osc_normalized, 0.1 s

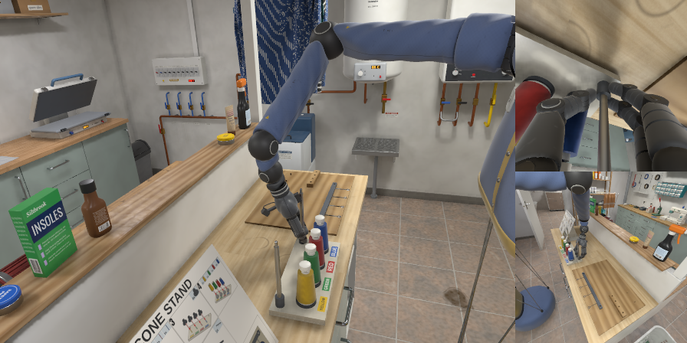R 640 -215 918, -31 -16 -94, 45 -89 1, 17, tips 0 -19 177, 15 22 178, -15 20 179. Base. Camera 376 784 1600, 35 -85 -39, -94 -35 -7

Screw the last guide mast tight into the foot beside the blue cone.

[0.000, 0.000, 0.000, 0.000, 0.000, 0.000, 0.98, 0.000, 0.049, -0.016, 0.000, -0.036, -0.012, 0.000, -0.035, -0.015, 0.000, 0.000, 0.000]
